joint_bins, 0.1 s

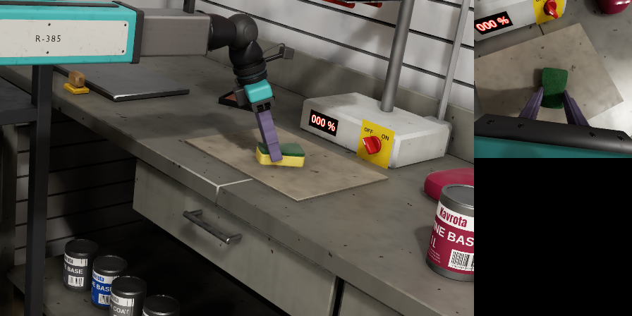R joints 4 89 133 -11 -69 30, 790 -100 910, 33 -20 -92, -52 -85 -1, 48. Torso joints 652. Camera -360 -1209 1464, 65 68 -34, 75 -65 12

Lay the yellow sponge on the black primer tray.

130 128 131 129 128 126 91 128
